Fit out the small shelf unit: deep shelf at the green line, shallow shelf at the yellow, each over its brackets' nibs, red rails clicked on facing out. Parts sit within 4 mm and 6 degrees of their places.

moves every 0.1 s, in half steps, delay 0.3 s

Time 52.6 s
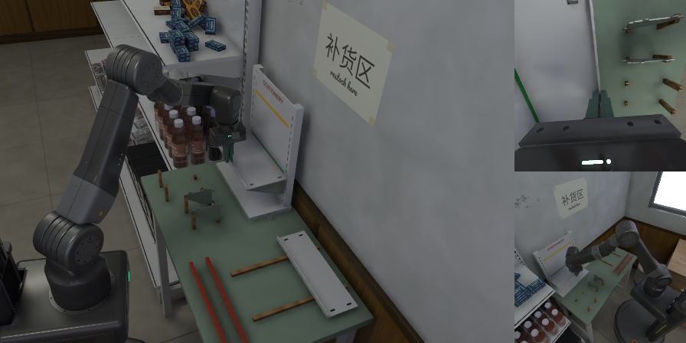C539 R488733555504600502409504458003e434625495

hold
hold
R498494498
R498472498
R499450492
R498454470
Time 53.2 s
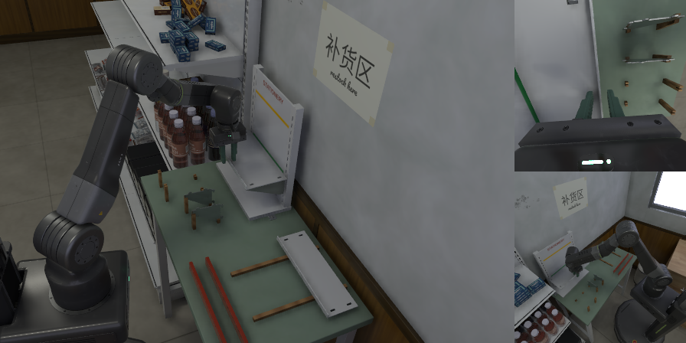C539 R488733555504600502409504458026e434625495

R498472442500500502504
R498494418
R497508404
R496516395
R496516393
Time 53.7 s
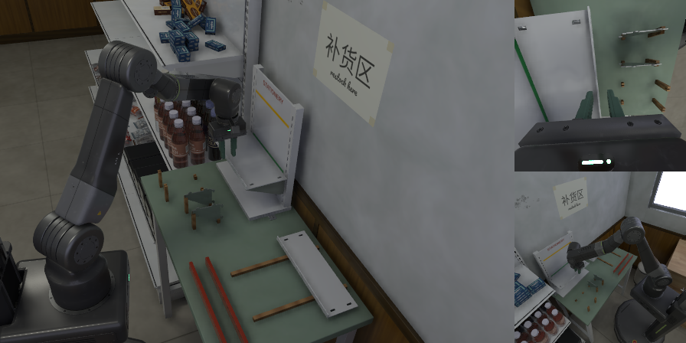C539 R488725551504600502410504458026e432620489

R496516393
R496516393
R498516394498500502500
R498516394
R498516396
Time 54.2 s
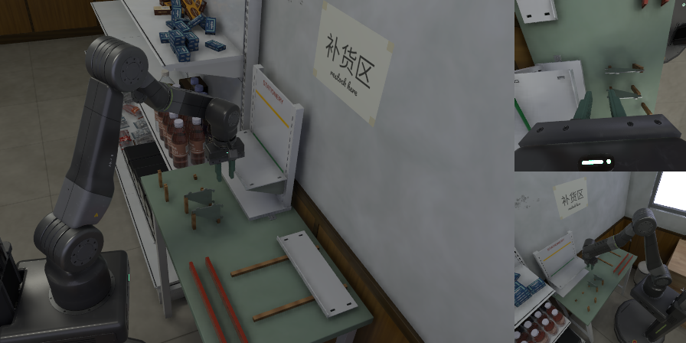C539 R487729523503600502409503458030e430612475

R496516395
R496516393
R496516393
R496516395498500502500
R498518396
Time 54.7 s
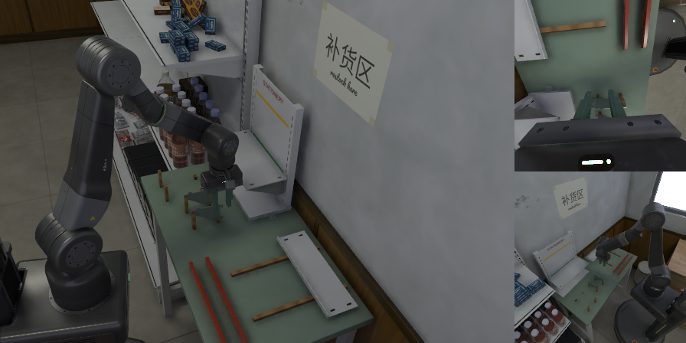C539 R486733495502600501409502458030e429608463

R497518398
R497518404
R502524416
R509532430
R512532451498500502500
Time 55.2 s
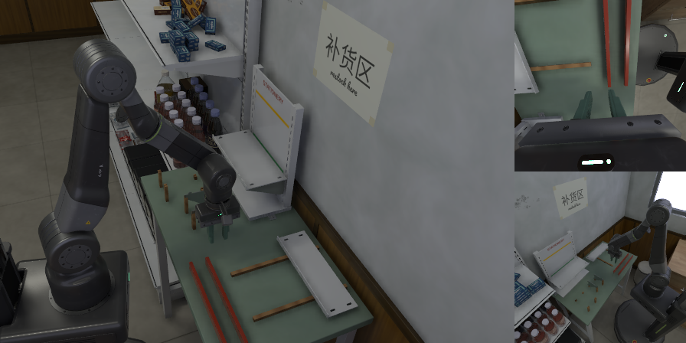C539 R486738467501600501409501458030e431606453

R510526469
R507514486
hold
hold
hold
